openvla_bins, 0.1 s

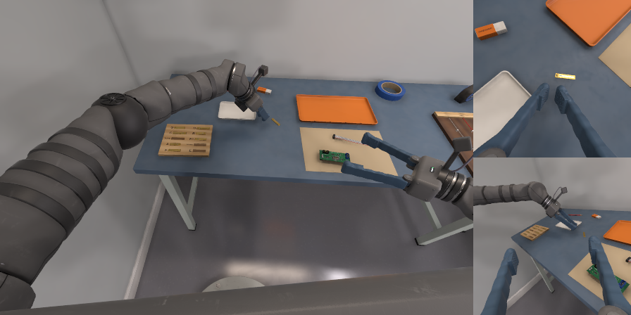R 300 -13 539, -75 -40 52, 65 -52 55, 124. L 100 -162 824, 46 25 85, 55 68 -49, 11. Camera 617, 0 -59 -81

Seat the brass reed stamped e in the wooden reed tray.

128 128 128 128 128 128 255 128 128 128 128 128 127 23
